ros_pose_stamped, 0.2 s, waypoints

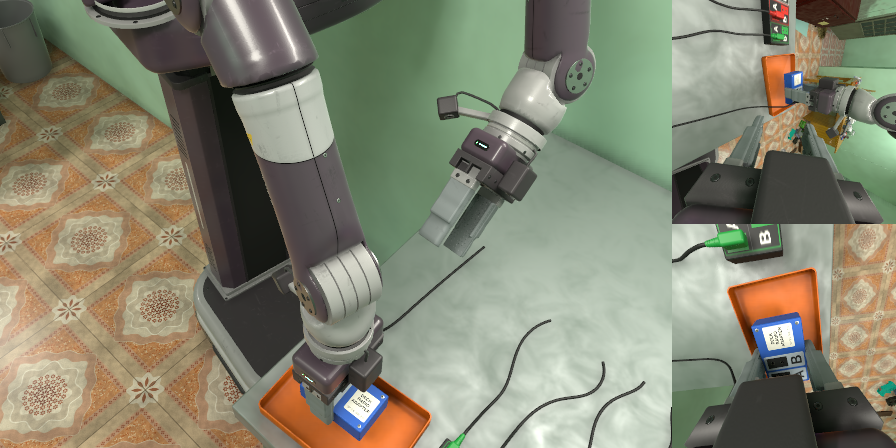R 503 -211 867, 1 1 -100, 25 -97 0, 55. L 467 -30 984, 14 -74 -66, -6 -67 74, 56. Camera 741 -391 1519, -52 38 -76, 59 81 0
right_pose: {position: {x: 0.5031, y: -0.2111, z: 0.8674}, orientation: {x: -0.992, y: -0.127, z: -0.008, w: 0.003}}
right_gripper: {position: 0.0548}
left_pose: {position: {x: 0.4665, y: -0.0301, z: 0.9840}, orientation: {x: 0.910, y: -0.002, z: 0.076, w: 0.407}}
left_gripper: {position: 0.0557}

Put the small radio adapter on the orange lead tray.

right_pose: {position: {x: 0.5035, y: -0.2108, z: 0.8667}, orientation: {x: -0.992, y: -0.127, z: -0.008, w: 0.003}}
right_gripper: {position: 0.0448}
left_pose: {position: {x: 0.4668, y: -0.0298, z: 0.9841}, orientation: {x: 0.910, y: -0.002, z: 0.076, w: 0.407}}
